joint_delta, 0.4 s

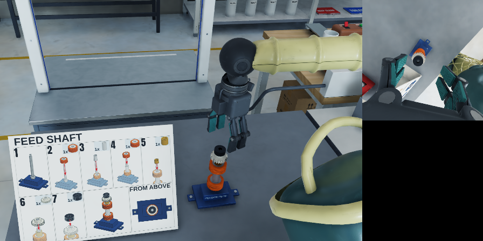R joints 161 53 46 125 -50 -86 153, 506 -246 260, 1 0 -100, -99 14 -1, 80. Torso joints 493. Base. Camera 42 306 850, 60 -51 -61, -62 -78 4

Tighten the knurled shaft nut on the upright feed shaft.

R491545605519533416556500 B500500500
